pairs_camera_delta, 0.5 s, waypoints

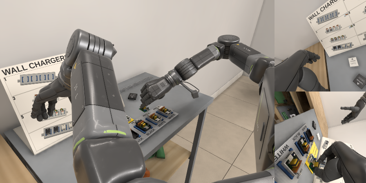R 27 57 839, -59 58 56, -58 18 -79, 3, tips 15 32 124, 16 57 126, 6 44 65, -10 41 58, -22 41 53. L -183 70 522, -3 88 48, 91 22 -36, 96, tips 15 12 123, 21 -106 124, 4 -106 125, -13 -107 122, -28 -104 102. Base. Camera 525, 3 -88 -48

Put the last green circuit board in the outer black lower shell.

R: position x=-45 y=+60 z=-101 rotation rx=-0.8 ry=-0.3 rz=+1.8 grip=-3 thumb thumb_x=+1 thumb_y=+7 thumb_z=-2 index index_x=+1 index_y=-7 index_z=-2 middle middle_x=+0 middle_y=+0 middle_z=+0 ring ring_x=+0 ring_y=+0 ring_z=+1 little little_x=+1 little_y=+0 little_z=+0 | L: position x=+0 y=+1 z=-1 | base forward=+0 left=+0 turn_left=+0.0
